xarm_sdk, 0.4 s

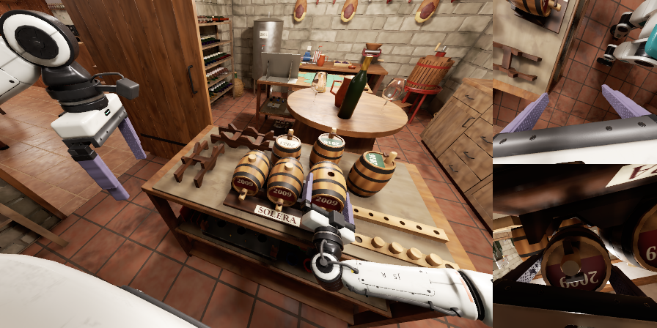R 574 -104 132, 100 0 0, 0 93 36, 123. L 320 389 271, 0 0 -100, -86 -50 0, 128. Base. Head 20 42. Camera 149 28 555, 70 25 -67, 34 -94 0
right.set_servo_cartesian([574.2, -103.5, 131.7, 89.4, 69.0, 89.4])
right.set_gripper_position(816)
left.set_servo_cartesian([320.2, 389.2, 271.1, 179.9, 0.3, -59.9])
left.set_gripper_position(850)
base.move(0.0, 0.0, 0.0)
head.move(20.0, 42.1)

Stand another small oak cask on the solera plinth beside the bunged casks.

right.set_servo_cartesian([573.7, -103.2, 113.5, 89.2, 69.0, 89.3])
right.set_gripper_position(750)
left.set_servo_cartesian([319.7, 389.2, 271.5, 179.9, 0.2, -59.9])
base.move(0.2, 0.0, 0.0)
